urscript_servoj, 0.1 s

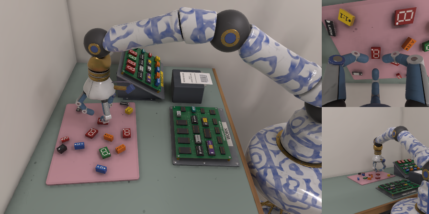R joints 10 55 4 53 -4 68 -67, 690 -89 40, 8 -2 -100, 48 87 2, 35, tips 0 -25 133, 22 13 133, -22 13 132. Torso joints 483. Base. Camera 526 540 594, -3 -78 -63, -100 0 6
servoj([0.1710, 0.9642, 0.0743, 0.9212, -0.0716, 1.1797, -1.1704])
rq_move(192)
set_thumb([0.000, -0.025, 0.133])
set_index([0.022, 0.013, 0.133])
set_middle([-0.022, 0.013, 0.132])
set_torso([0.483])
set_base([0.000, 0.000, 0.0000])

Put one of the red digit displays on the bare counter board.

servoj([0.1646, 1.0602, 0.0721, 0.7361, -0.0682, 1.3442, -1.1649])
set_middle([-0.022, 0.013, 0.133])
set_base([0.000, 0.000, 0.0001])
